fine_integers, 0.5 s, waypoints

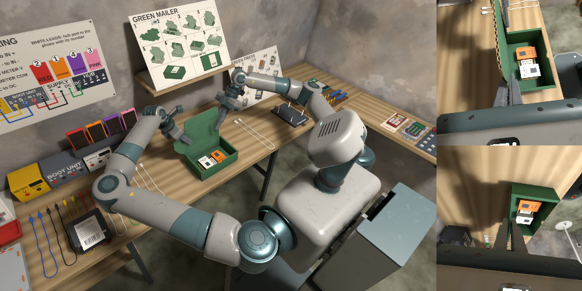R 653 -88 149, -3 53 -85, -100 -1 3, 8. L 655 69 138, -2 -53 -85, -100 0 3, 2. Base. Camera -64 485 951, 54 -45 -71, -62 -78 2
65265,-8780,14904,-19101,19169,5831,809,65512,6929,13796,19090,-18849,5139,235,0,0,0

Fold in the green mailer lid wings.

65289,-8803,14903,-19075,19252,5739,34,65484,6930,13794,19017,-18839,5139,1948,-3,-6,0
